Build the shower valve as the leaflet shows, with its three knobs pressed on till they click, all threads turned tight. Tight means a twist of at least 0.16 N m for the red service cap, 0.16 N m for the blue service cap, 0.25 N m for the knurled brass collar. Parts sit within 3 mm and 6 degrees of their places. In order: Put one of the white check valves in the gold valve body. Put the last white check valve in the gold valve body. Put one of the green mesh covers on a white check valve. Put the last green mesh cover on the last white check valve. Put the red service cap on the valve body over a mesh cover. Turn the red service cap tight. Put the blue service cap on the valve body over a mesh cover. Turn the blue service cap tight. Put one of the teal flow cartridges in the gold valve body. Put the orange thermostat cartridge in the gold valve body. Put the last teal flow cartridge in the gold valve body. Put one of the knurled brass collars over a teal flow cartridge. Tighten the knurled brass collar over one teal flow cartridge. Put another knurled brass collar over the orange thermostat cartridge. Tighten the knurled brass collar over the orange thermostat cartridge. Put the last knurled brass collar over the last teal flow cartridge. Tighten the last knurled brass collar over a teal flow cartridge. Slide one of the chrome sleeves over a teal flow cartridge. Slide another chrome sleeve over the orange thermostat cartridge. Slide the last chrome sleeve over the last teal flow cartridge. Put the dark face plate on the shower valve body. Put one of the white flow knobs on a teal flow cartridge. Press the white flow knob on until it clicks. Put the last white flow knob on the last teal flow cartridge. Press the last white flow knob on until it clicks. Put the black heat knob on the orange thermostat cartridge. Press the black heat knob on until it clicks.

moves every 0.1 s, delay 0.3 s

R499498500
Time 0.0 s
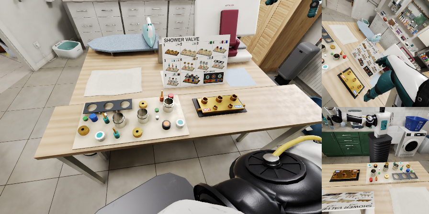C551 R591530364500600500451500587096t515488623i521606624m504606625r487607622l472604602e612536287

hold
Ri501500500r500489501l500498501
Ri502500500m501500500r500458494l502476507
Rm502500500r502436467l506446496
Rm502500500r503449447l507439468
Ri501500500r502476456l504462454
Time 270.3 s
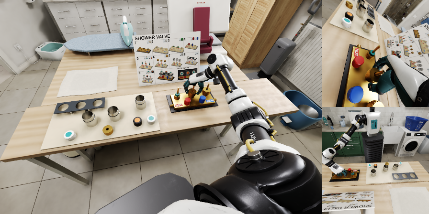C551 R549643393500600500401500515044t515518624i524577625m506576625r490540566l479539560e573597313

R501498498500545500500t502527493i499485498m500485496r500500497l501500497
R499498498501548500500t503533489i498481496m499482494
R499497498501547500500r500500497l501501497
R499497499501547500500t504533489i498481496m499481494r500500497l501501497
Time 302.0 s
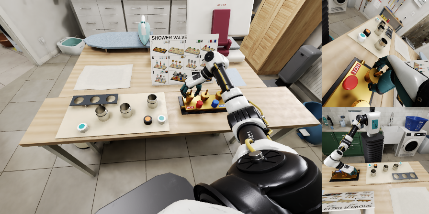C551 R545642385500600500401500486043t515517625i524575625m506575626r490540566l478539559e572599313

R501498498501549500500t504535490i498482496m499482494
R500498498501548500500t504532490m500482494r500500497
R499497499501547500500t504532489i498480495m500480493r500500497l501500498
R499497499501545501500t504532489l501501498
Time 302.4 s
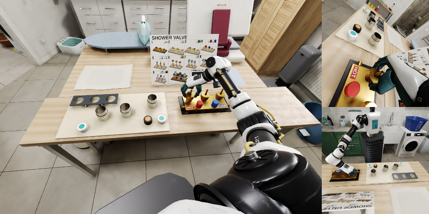C551 R545642385501600500405501532039t514521624i524575625m505575625r490540563l479539557e586599303

R499497499501545501500t504531490i498481496m500481494r500500497l500501498
R499497499501547500500t503529491i498483496m500483495r500500497l500500498
R499497499500550500500t503524493i498486497m500486496l500500498
R499498499500554500500t502520495i497488498m500488497r500501498l500501498
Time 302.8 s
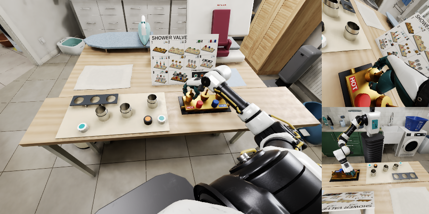C551 R545642385500600500441500580038t515521624i525574625m506574625r490540560l479540554e593600293

R499498500501557500500t502516496i497490498m500490497
R500498500501559499500t502514497i498492498m500491497r499501498l500501499
R500498499500559499500t502514497r499501499l500501499
R500498499500560499500t502519496i499490498m500489497
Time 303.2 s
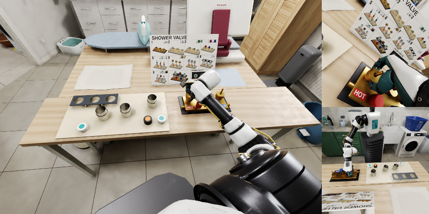C551 R545642385499600500507500600039t514520624i524574626m506574626r491541558l479541552e577616290

R500497499500560499500t503529492i498485497m499485495r500502499
R500497499500560499500t504534489i498482496m499483494
R500497499500559500500t503531491i498484497m499484495
R500497499500544499500t501514497i499493498m500493498r500499500
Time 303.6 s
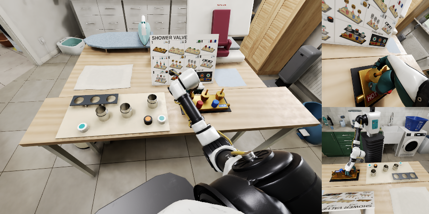C551 R545643385499600500576500565039t515520624i524573625m506573625r490542556l478542551e549622296

R500497499500522499500t500499500i500501500m501501500
Rt501497500i500503500m501503500
R500497498t501496500i500505500m500505500
R500498498500500500500t501495500i499507500m500506500r500500503l500499501
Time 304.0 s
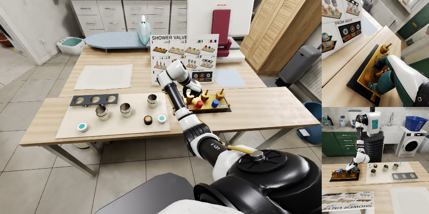C551 R545643385500600500599500512040t514519624i525573625m506574625r490542556l478542551e536616306

R500499499500499500500i499505500r500499504l500498505
R500499499500484500500t500498500m500502500r500499507l500499504
R500498499500463500500l500499503
R500498498500447500500r500500504l500500502
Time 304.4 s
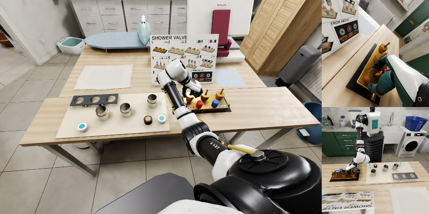C551 R545642385500600500599500512052t515513624i524580625m506580625r490541559l478541553e536616306

R500498498500441500500r500500502
R500498499500440500500r500500502l501500502
R499498500501440500500
R499498499501440500500l500500502
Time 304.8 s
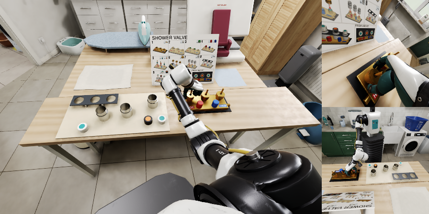C551 R545642385500600500576500565053t515513624i524580625m506580625r490541564l478540557e549622297

R499498499500440501500r500500501
R499498498500442501500l500500501
R499498499500444501500
R499498499500448501500l501499501
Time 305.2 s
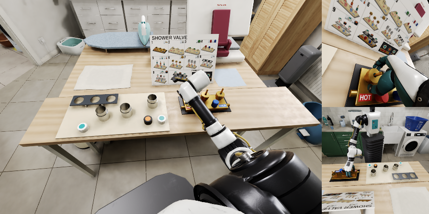C551 R545642386501600500506500600053t515513624i524580625m506580625r490541566l478540559e576616290

R500497500500453501500
R500498500500456501500
R500498500499456501500
R500498501499455500500
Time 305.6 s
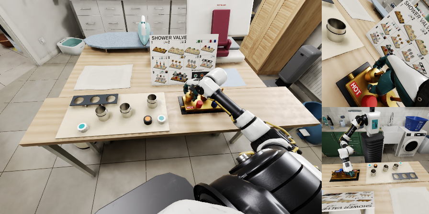C551 R544643385501600500439500579053t515513624i524580625m506580625r490540566l479539560e592600294

R499498500500454500500t500505500i500495500m500495500
R499498500501450500500
R499498499500451500500t500505500i500495500m500495500
R498497498500466500500t500504500i500499500m500499500
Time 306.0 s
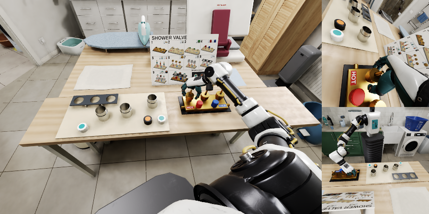C551 R545643385501600500405501532051t515514624i524580625m506579625r490540566l479539560e586599303

R499497497500484500500t500504500m500501500
Ri500497499m500497499
Rt501518496i499490498m500490497r500500497l500500498
Rt503530491i498484497m500484495
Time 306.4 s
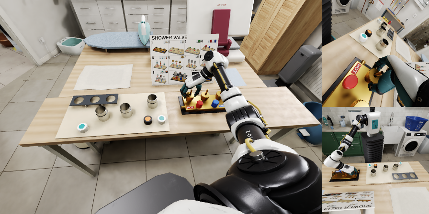C551 R545642385500600500401500486043t515518624i524576625m506576625r490540566l479539560e573599312

R500498499500511499500t503534489i498483496m499483494r500500497l501500497
R500498500500530499500t503534489i498482496m499482494r500500497l501501497
R500498499500545500500r500500497
R500498499501550501500r500500497l500500498
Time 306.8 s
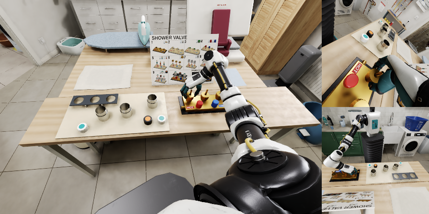C551 R545642385500600500401500489038t515521624i524573625m506574625r490540564l479539558e573599312

R500498499501548500500t503531490i498484496m500483495r500500497l500500498
R500498499501546500500t503528492i498486497m500485496l500500498
R500498500500545500500t502525493i498487497m500486496r500501497l500501498
R500498499500545501500t502522495i498488498m500487497l500501498
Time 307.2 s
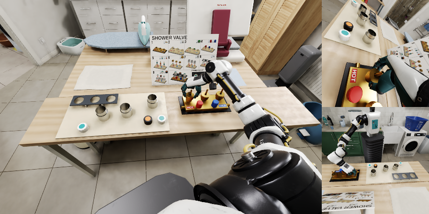C551 R545642385500600500412500547038t515521624i524573625m506574625r490540560l479539555e589598300

R500499499500548500500t502520495i498489498m500488497
R500499499501552500500t502518496i498490498m500489497r499501498l500501499
R500499500500556499500t501517496i499490498m500490497l500501499
R500498500500558499500t501520495i499489498m500488497r499501499
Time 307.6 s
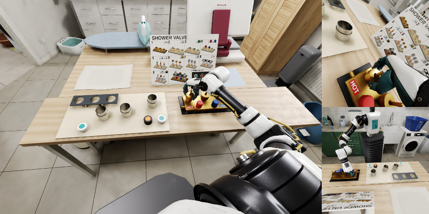C551 R545642385499600500454500589039t515521624i524574625m506574625r491541557l479541552e591603292

R500498499500559499500t501526493i498486497m500486496r500501499
R501498499500559499500t501528492i498486497m500485496
R501498499500559499500t501527492m500486496
R501498499500559499500r500501500
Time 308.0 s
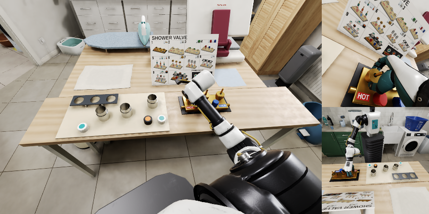C551 R545642386499600500528500596038t516520624i525573625m506574625r490542556l478542551e568620291

R501499498500559499500t501526493i498488497m500487496
R500498498500558500500t501521495i498490498m500489497
R500498498500541500500t500509498i499496499m500495499
Rt500499500i500501500m500501500r500499500
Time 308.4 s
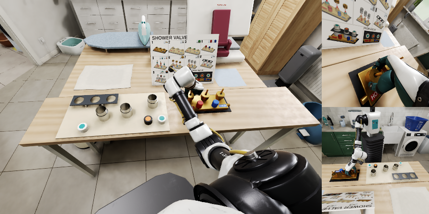C551 R545643386499600501588500547038t515520624i525573625m506573625r490543556l478542551e544621300

R501498498499488500500t500497500i500503500m500503500
R500498498499462500500t500496500i500505500m500505500
R500499499500446500500t500494500i500507500m500507500r500498502l500500502
R500498499501440500500i499505500m500504500r500498506l500499503
